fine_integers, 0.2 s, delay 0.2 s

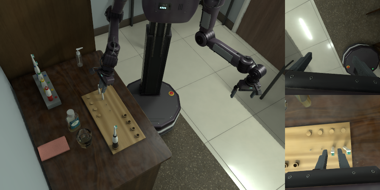R 336 -352 112, 13 -24 -96, -88 -48 0, 26. L 375 457 106, 0 0 -100, 0 -100 0, 110. Base. Camera 1217 -239 1256, -59 8 -80, 4 100 7
33642,-35228,11179,25596,-15217,3565,2645,37527,45746,10574,31408,0,-33,11000,0,0,0

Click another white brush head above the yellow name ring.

33636,-35236,9173,25595,-15216,3568,2645,37522,45742,10585,31411,0,-16,11000,0,-1,1
